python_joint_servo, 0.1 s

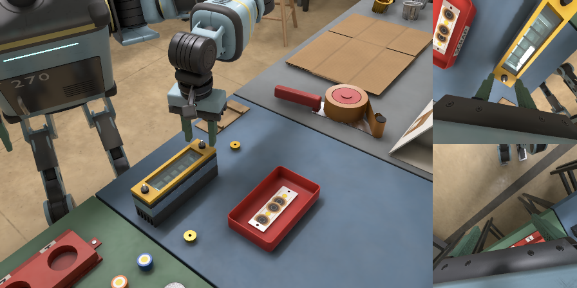R joints 140 47 -85 127 -72 96 -98, 394 -177 157, 0 0 -100, 0 100 0, 110. L joints 141 52 -100 107 -79 90 11, 506 263 111, 0 -1 -100, -68 -73 1, 45. Torso joints 298. Base. Camera 1181 37 715, -70 27 -66, 40 91 -5
right.servo_j([2.438, 0.818, -1.489, 2.216, -1.250, 1.679, -1.718])
right.gripper.move(0.110)
left.servo_j([2.453, 0.905, -1.742, 1.863, -1.379, 1.570, 0.192])
left.gripper.move(0.045)
torso.move(0.298)
base.move(0.000, 0.000, 0.000)

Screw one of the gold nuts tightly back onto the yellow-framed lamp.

right.servo_j([2.439, 0.817, -1.489, 2.215, -1.250, 1.680, -1.718])
left.servo_j([2.498, 1.040, -1.781, 1.929, -1.382, 1.589, 0.340])
